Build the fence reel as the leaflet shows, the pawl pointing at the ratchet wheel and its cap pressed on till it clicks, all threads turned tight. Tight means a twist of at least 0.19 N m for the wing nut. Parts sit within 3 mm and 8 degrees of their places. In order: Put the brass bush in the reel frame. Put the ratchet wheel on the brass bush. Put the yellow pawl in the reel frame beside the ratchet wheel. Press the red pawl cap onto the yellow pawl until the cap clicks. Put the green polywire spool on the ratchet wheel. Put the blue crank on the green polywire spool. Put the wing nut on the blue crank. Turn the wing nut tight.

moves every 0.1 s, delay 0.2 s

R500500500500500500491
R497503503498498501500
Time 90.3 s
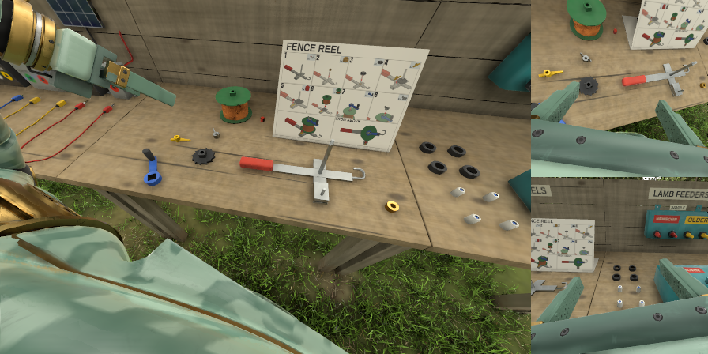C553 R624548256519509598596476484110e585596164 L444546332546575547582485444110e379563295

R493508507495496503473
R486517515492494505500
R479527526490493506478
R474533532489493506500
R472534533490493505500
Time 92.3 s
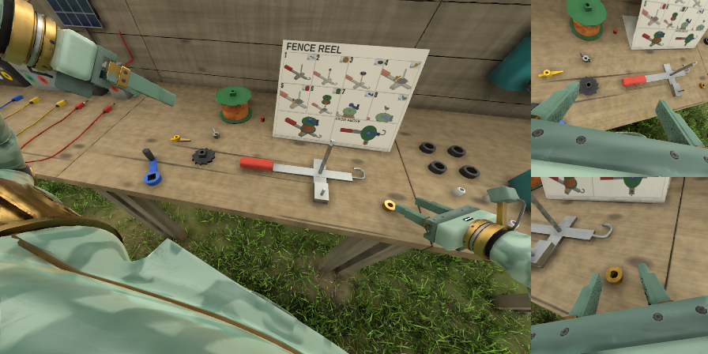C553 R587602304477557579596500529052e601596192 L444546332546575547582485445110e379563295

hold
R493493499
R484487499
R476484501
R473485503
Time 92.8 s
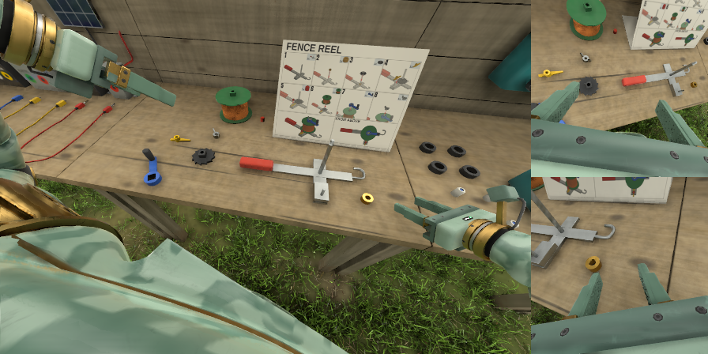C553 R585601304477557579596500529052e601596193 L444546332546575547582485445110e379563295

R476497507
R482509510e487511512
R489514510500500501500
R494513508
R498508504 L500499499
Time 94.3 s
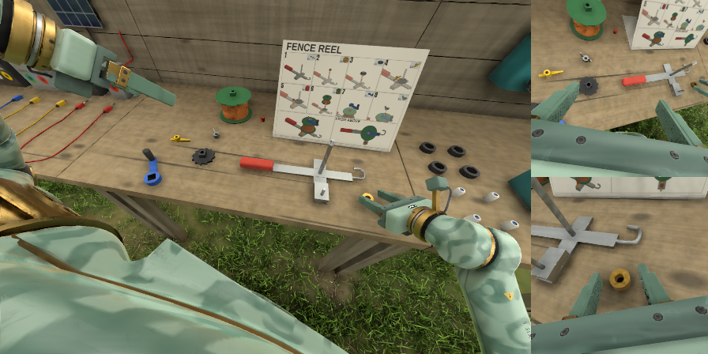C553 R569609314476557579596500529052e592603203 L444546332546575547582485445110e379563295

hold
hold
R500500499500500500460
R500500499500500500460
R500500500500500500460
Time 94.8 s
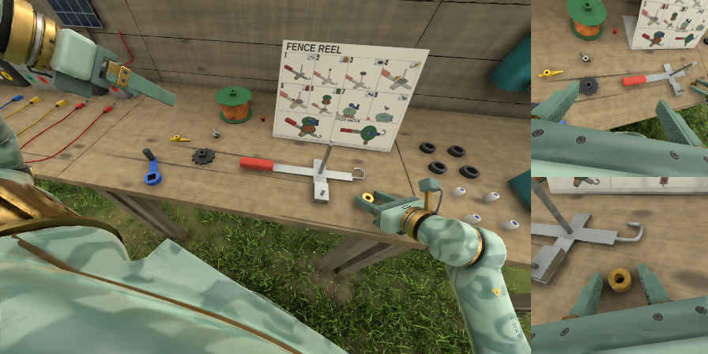C553 R568611315476557579596500529052e590604204 L444546332546575547582485445110e379563295

R500499500
hold
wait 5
R499486499
R498471500500499500500
R495460503500495500500
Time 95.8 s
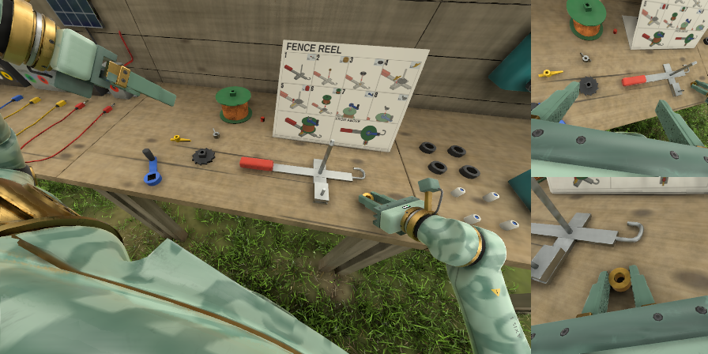C553 R568611315476557579596500529029e590604204 L444546332546575547582485445110e379563295

R490454507500491500500
R484453513500488500500
R478455518500487500500e510479545
R474459522500486500500e503479548
R472462524500486500500e499476548
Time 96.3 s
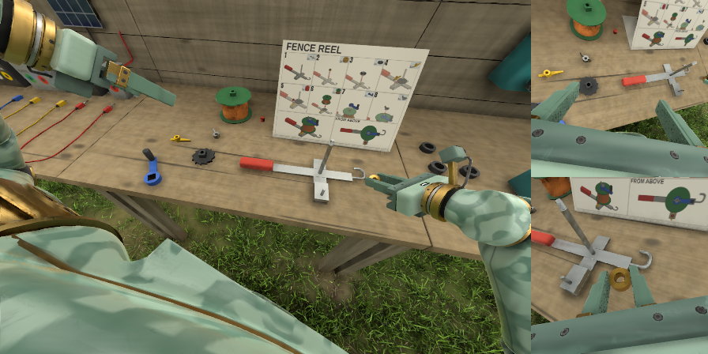C553 R564591318467557575592500540029e599595216 L444546332546575547582485445110e379563295

R471464526500486501500e494475547
R469468526500485501500
R470478525500484500500
R474489522501485500500
R483502513501488501500
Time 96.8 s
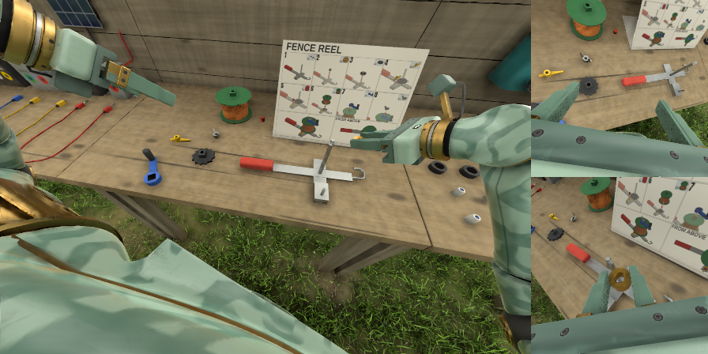C553 R548571332448558563577500563029e598582243 L444546332546575548582485445110e379563295

R493511506501492501500
R498510501
hold
hold
hold
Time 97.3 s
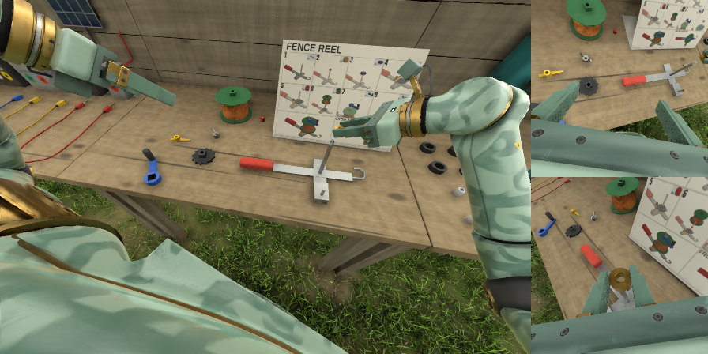C553 R540571338437557552564500577029e593578250 L444546332546575547582485445110e379563295

hold
R499501500
R497503499
R497504499
R497504499499499499500
R496505498
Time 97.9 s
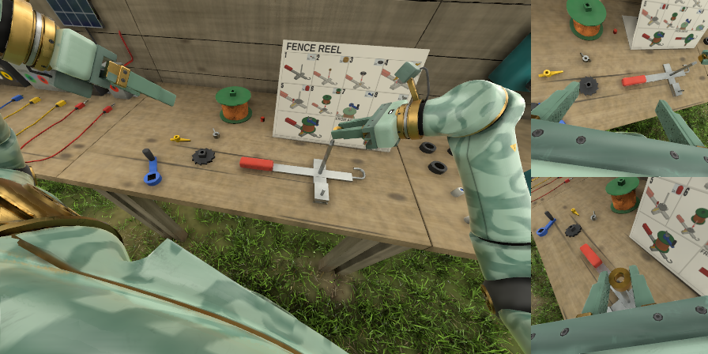C553 R540572338437557552564500577029e593579250 L444546332546575547582485445110e379563295

R496504498500500500500
R498504499
R499504499
R500505499
R500505499
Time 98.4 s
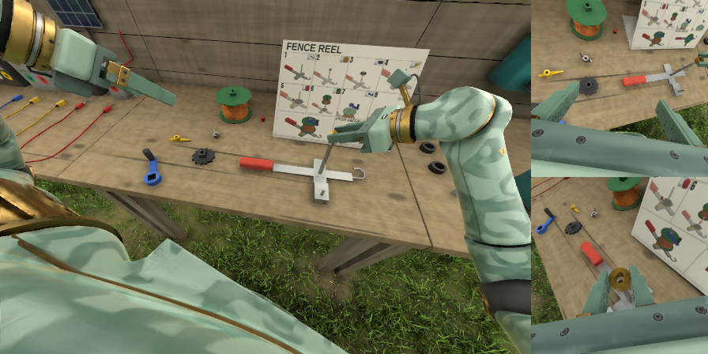C553 R538575338437558552563500577029e593580250 L444546332546575547582485445110e379563295

R500505500
R500505500
R500505499
R500505499e496505498
R500505499
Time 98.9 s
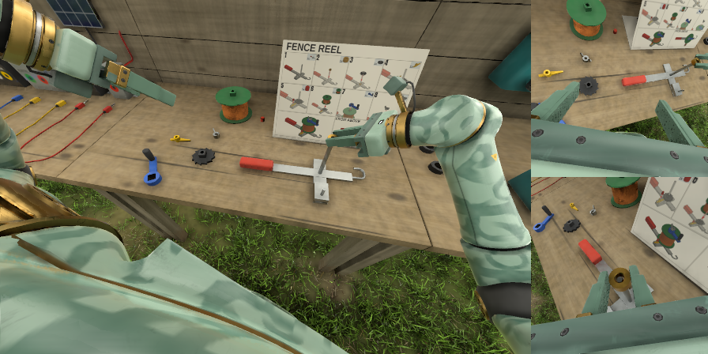C553 R538577338437558552563500577029e592581249 L444546332546575547582485445110e379563295

R500505500
hold
hold
hold
R500510500
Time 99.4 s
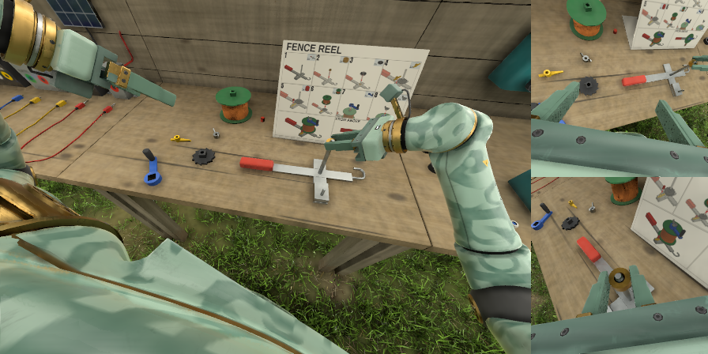C553 R538581338437558551563500577029e591583248 L444546332546575547582485445110e379563295

R500522500
R500529500
R500530499
R500530499
R500530500
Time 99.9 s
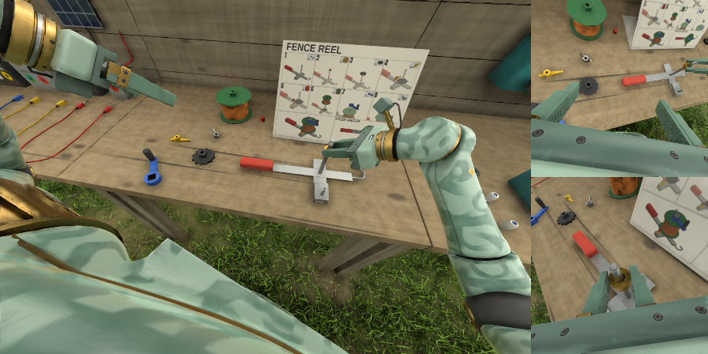C553 R538589338437558552563500577029e590587245 L444546332546575547582485445110e379563295

R500531500e491513492
R501529499e491512492
R501522499e494509494
R500515499
R500508499
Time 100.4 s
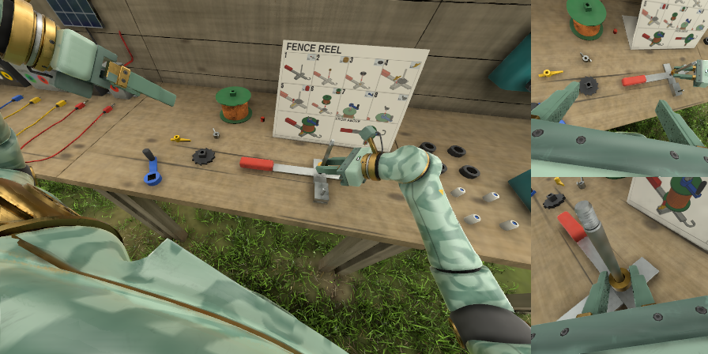C553 R538606338437558552563500577029e586594240 L444546332546575547582485445110e379563295

hold
hold
R500499500500500500500
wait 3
R500500499500500500519
hold
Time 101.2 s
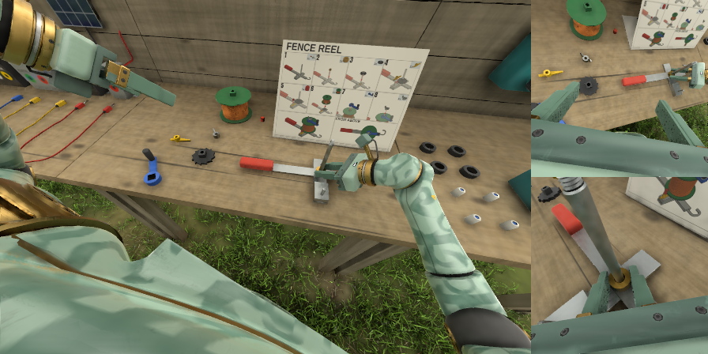C553 R538609338437558552563500577029e585595239 L444546332546575547582485445110e379563295

hold
R500499500
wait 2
R506491494
R513482489
R517473486
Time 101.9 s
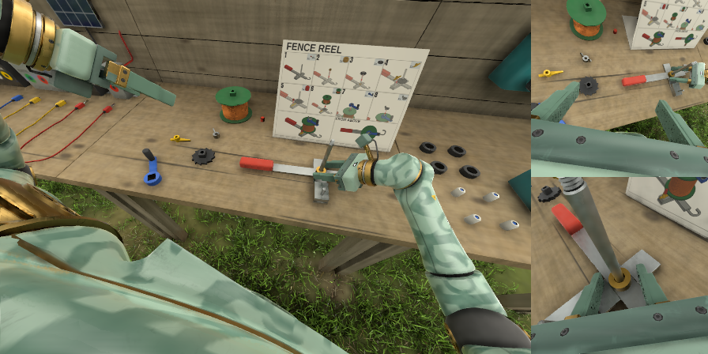C553 R538609338437558552563500577048e585595239 L444546332546575547582485445110e379563295

R517468486
R512472489
R507479494
R503488497
hold
